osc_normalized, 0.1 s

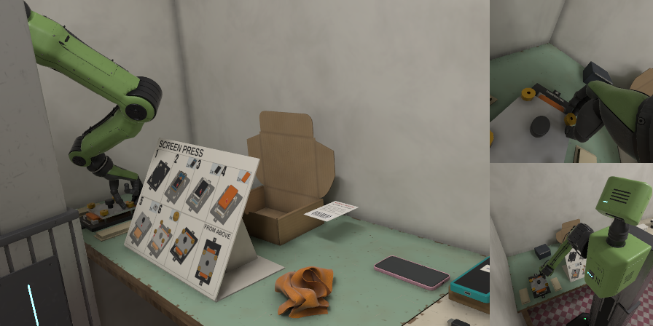R 175 -472 49, 1 -4 -100, -19 -98 4, 24, tips 11 28 123, 24 66 125, 7 68 125, -10 43 55. Base. Camera -1096 344 528, 66 -70 -26, -74 -66 -10

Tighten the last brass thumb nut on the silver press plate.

[0.000, 0.000, 0.000, 0.000, 0.000, 0.000, 0.47, 0.009, -0.004, 0.003, -0.003, 0.007, 0.004, 0.000, 0.000, 0.000, 0.000, -0.003, 0.013, 0.000, 0.000, 0.000]
